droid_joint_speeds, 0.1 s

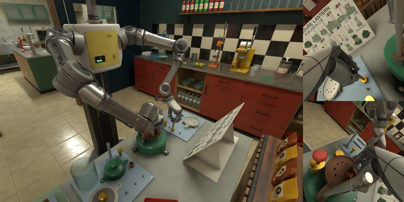R joints 74 32 -112 75 -33 30 89, 546 7 125, 0 0 -100, -25 97 0, 28, tips 14 20 134, 16 82 136, 7 47 80, -11 43 71. L joints 68 50 -123 110 3 -54 127, 555 196 98, -1 -1 -100, -100 0 1, 6, tips 17 -38 134, 25 -60 135, 6 -62 135, -11 -47 60. Torso joints 894. Base. Camera 980 -506 700, -59 65 -48, 74 67 0

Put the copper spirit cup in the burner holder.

[-0.01, 0.02, 0.00, 0.00, 0.00, 0.01, -0.02, 0.73, 0.000, 0.000, 0.000, 0.000, 0.000, 0.000, 0.000, 0.000, 0.000, 0.000, 0.000, 0.000, 0.00, 0.00, 0.00, 0.00, 0.00, 0.00, 0.00, 1.00, 0.000, 0.000, 0.000, 0.000, 0.000, 0.000, 0.000, 0.000, 0.000, 0.000, 0.000, 0.000, 0.000, 0.000, 0.000, 0.00]
